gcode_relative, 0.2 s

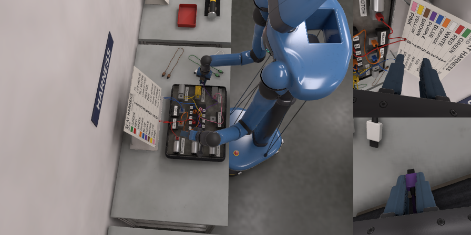R 376 -165 49, 7 11 -99, -95 32 -3, 17. L 483 333 352, 62 -38 -68, 76 8 65, 28. Base. Camera 442 952 1986, 5 -40 -91, -100 -3 -4

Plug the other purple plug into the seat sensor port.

T1 G91 G1 X-2.2 Y6.7 Z45.5 A1.3 B-1.8 C0.7 S0.0
